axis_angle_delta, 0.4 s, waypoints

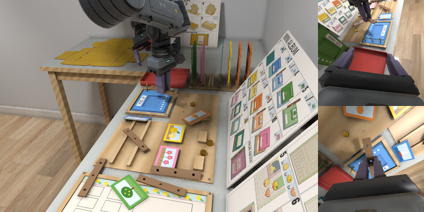R 270 -185 76, 0 0 -100, -91 -41 0, 19. L 325 57 107, -13 -82 -55, -82 41 -40, 94. Base. Camera -50 -876 463, 34 79 -52, 90 -43 -5

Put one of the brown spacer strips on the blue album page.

right position: 2.7 10.8 0.2; rotation: 0.00 0.01 1.00 25.6; gripper: 1.3
left position: 0.0 0.0 0.0
base: 0.0 0.0 0.0
